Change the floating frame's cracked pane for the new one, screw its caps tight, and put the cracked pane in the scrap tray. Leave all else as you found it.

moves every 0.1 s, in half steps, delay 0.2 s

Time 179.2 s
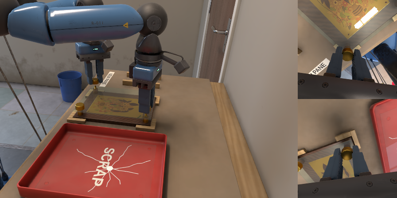C528 R502589388500600500470500405024e423526375 L459589428500600500413500450023e392540471

R500506500 L498508500
R498506500 L498506500
R500504500 L500504500
R500502500
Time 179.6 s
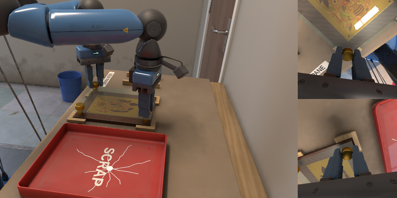C528 R502592389500600500470500405024e423526375 L459592428500600500413500450023e392540471

hold
hold
R500502500500528500500 L500502500500526500500
R500502500500558500500 L500502500500558500500
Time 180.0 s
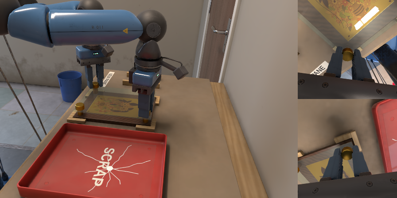C528 R502592389500600500470500405024e424526375 L459592428500600500413500450023e392540471

R500502500500582500500 L500502500502582500500
R500502500500600500500 L500502500502600500500
R500502500500608500500 L500502500500608500500
R500502500500610500500 L500502500500610500500
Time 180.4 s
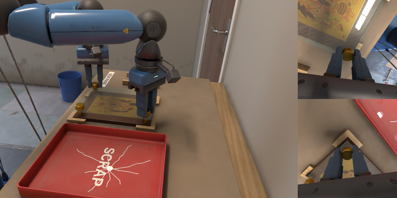C528 R502592389500600500422500437024e424526375 L459592428500600500400500507023e392540471

R500502500500608500500 L500502500500610500500
R500502500500608500500 L500502500500610500500
R500502500500610500500 L500502500500608500500
R500502500500610500500 L500502500500610500500
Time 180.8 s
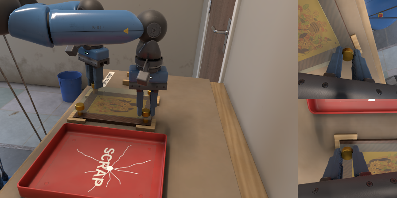C528 R502592389500600500401500515024e424526375 L459592428500600500438500578023e392540471

R500502500500610500500 L500502500500610500500
R500502500500610500500 L500502500500610500500
R498502498500610500500 L500502500500610500500
R498502498500610500500 L500502500500610500500
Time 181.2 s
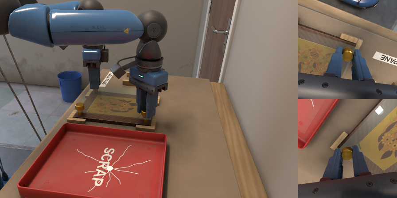C528 R502592389500600500445500584024e424526375 L459592428500600500517500599023e392540471

R498502500500608500500 L500502500500608500500
R498502500500608500500 L500502500500610500500
R498502500500608500500 L500502500500610500500
R498502500500608502500 L500502500500608500500
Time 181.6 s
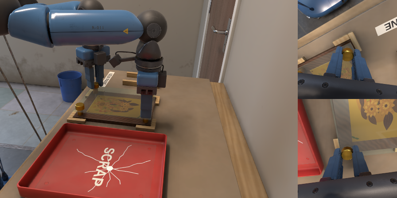C528 R502592389500600500526500597024e424526375 L459592428500600500584500554023e392540471

R498502500500608502500 L500502500500610500500
R498502500500608500500 L500502500500610500500
R498502500500608500500 L500502500500610500500
R498502500500608500500 L500502500500610500500
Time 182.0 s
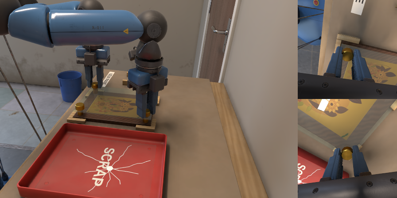C528 R502592388500600500589500546024e424526375 L459592428500600500597500474023e392540471

R498502500500608500500 L500502500500610500500
R498502500500608500500 L500502500500610500500
R498502500500608500500 L500502500500610500500
R498502500500602500510 L500502500500602500510
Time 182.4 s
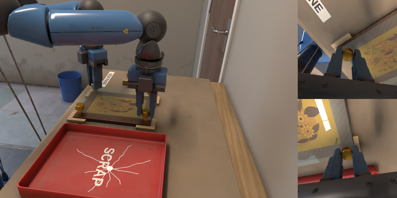C528 R502592388500600500594500465024e423526375 L459592428500600500545500411023e392540471

R498502502500570500508 L500502500500570500509
R500502502500534500500 L500502500500536500500
R500500500500514500500 L500502500500514500500
L500500500500504500500
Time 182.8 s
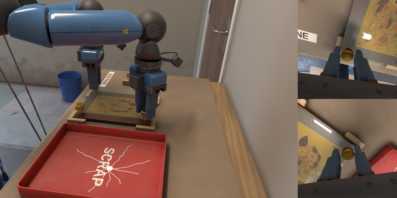C528 R502592389500600500562500422033e423526375 L459592428500600500493500400032e392540471

hold
R500500500
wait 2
R500498500500472500500 L500500500500472500500
R500498500500442500500 L498500500500442500500
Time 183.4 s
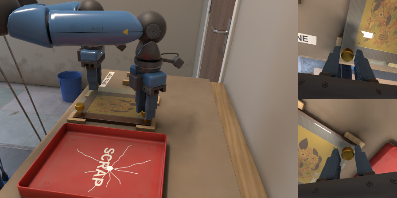C528 R502592389500600500561500420032e423526375 L459592428500600500491500400032e392540471

R500500500500418500500 L498498500500418500500
R500500500500400500500 L500498500500402500500
R500500500502394500500 L500500500500394500500
R500500500502392500500 L500500500500392500500
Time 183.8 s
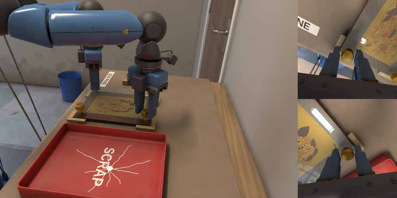C528 R502592389500600500591500459032e423526375 L459592428500600500539500408032e392540471

R500500500500392500500 L500500500500392500500
R500498500500392500500 L500500500500392500500
R500498500500392500500 L500500500500392500500
R500498500500392500500 L498500500500392500500
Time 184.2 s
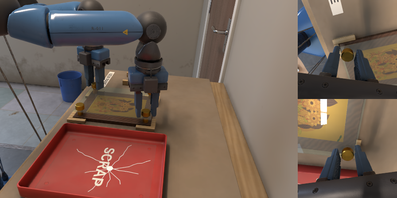C528 R502592389500600500592500540032e424526375 L459592428500600500594500467032e392540471

R500500500500392500500 L498498500500392500500
R500500500500392500500 L500498500500392500500
R500498500500392500500 L500500500500392500500
R500498500500392500500 L500500500500392500500
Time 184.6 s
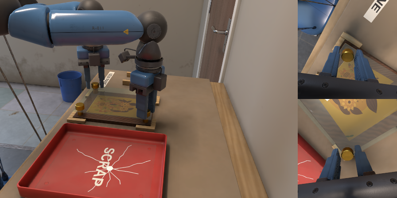C528 R502592389499600500532500595032e424526375 L459592428500600500588500548032e392540471

R500500500500392498500 L500500500500392500500
R500500500500392498500 L500498500500392500500
R498500500500392500500 L500498500500392500500
R498498500500392500500 L500500500500392500500
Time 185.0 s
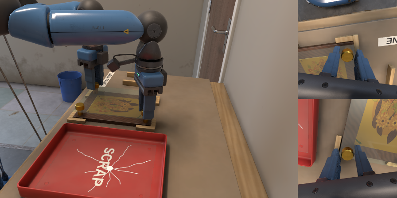C528 R502592389500600500451500587032e423526375 L459592428500600500523500597032e392540471

R500498500500392500500 L500500500500392500500
R500500500498392500500 L500500500500392500500
R500500500498392500500 L500500500500392500500
R500500500500392500500 L500498500500392500500
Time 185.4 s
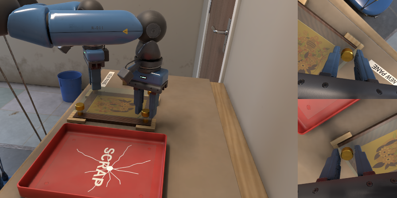C528 R502592389500600500403500523032e424526375 L459592428500600500444500583032e392540471

R500500500500392500500 L500498500500392500500
R500498500500392500500 L498500500500392500500
R500498500500392500500 L498500500500392500500
R500500500500398500483 L500500500500398498483
